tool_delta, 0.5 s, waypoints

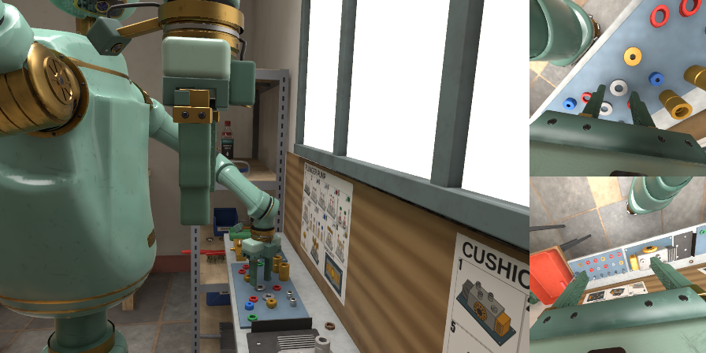R -55 65 309, 0 100 0, -10 0 99, 110. L 2 446 942, -1 100 0, 73 1 68, 43. Base. Camera 480, 0 16 99, 100 -3 0

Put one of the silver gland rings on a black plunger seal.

R500500500 L502501519 B500500500
